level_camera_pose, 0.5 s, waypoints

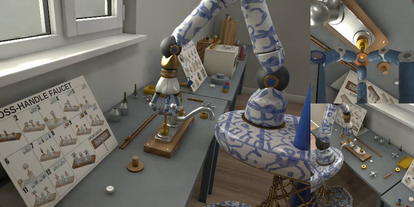R 60 415 902, -1 100 1, -13 0 -99, 23, tips 0 -20 132, 17 9 132, -17 9 132. Base. Camera 556, 2 38 92, 100 -5 0
R515604475499600501487500401023t500500500i500500500m500500500 B500500500

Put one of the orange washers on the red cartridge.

R515612475499600501487500401008t500505497i494495495m508497495
